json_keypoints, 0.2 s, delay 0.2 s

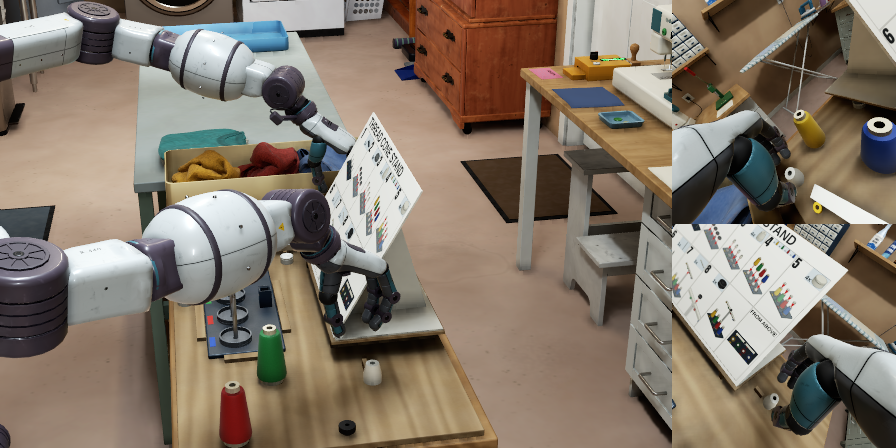R 803 -281 128, -1 1 -100, 94 35 0, 39, tips 21 28 153, 34 88 154, 9 88 154. L 879 418 78, 0 0 -100, -95 30 0, 39, tips 21 -28 153, 33 -88 155, 9 -88 154. Base. Camera 563 -1747 971, 13 90 -41, 99 -15 -2
{"right": {"points": [804.2, -281.8, 248.3, 775.6, -291.5, 128.4, 831.3, -270.7, 128.2], "thumb": [21.3, 28.3, 153.1], "index": [33.6, 88.0, 154.5], "middle": [9.3, 88.1, 154.2]}, "left": {"points": [878.2, 417.9, 198.4, 850.4, 426.6, 78.3, 906.9, 409.0, 78.5], "thumb": [20.8, -28.2, 153.0], "index": [33.3, -88.1, 154.5], "middle": [8.9, -87.5, 154.5]}, "base": [0.0, 0.0, 0.000]}

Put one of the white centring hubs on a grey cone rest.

{"right": {"points": [829.0, -283.3, 201.9, 801.1, -293.6, 81.9, 856.6, -273.0, 81.9], "thumb": [21.4, 28.3, 153.2], "index": [33.6, 87.4, 154.0], "middle": [8.9, 88.1, 154.2]}, "left": {"points": [878.2, 417.7, 198.3, 850.3, 426.3, 78.1, 906.9, 408.7, 78.4], "thumb": [20.9, -28.1, 153.0], "index": [33.3, -87.5, 154.4]}, "base": [0.0, -0.1, 0.000]}
